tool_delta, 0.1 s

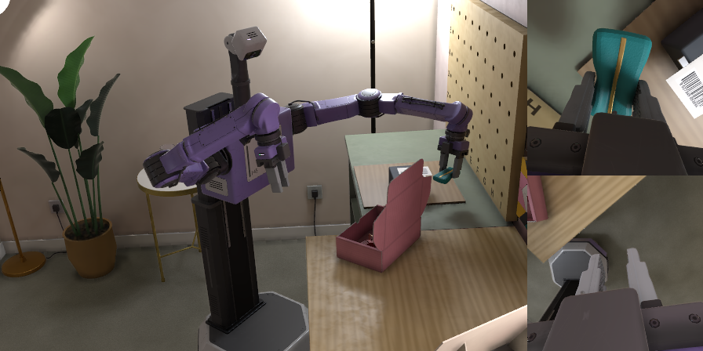R -15 715 1473, 15 98 -10, -50 -1 -87, 28. L 578 954 1966, -13 99 -10, -61 0 80, 45. Base. Camera 1063, -4 42 91, 100 8 0

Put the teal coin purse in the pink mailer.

R500500500 L577500508500501499499 B500500500
